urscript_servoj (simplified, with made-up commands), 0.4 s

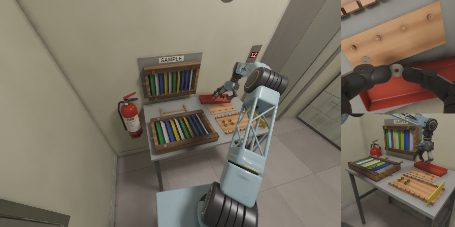R joints 38 57 18 56 -10 69 -97, 831 -419 114, 3 9 -100, 30 95 9, 14, tips 0 -22 158, 30 100 174, 0 16 160, -30 101 173. Torso joints 487. Base. Camera 21 191 796, 71 -10 -70, -15 -99 0
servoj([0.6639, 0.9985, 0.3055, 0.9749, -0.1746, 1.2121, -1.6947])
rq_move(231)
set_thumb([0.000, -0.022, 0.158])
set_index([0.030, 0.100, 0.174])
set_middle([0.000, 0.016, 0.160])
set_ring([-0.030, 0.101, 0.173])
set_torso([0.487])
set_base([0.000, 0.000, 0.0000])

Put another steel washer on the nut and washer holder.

servoj([0.6825, 1.1261, 0.3436, 0.8512, -0.2248, 1.2407, -1.9578])
rq_move(255)
set_thumb([0.000, -0.018, 0.156])
set_middle([0.000, 0.010, 0.158])
set_base([0.000, 0.000, -0.0003])
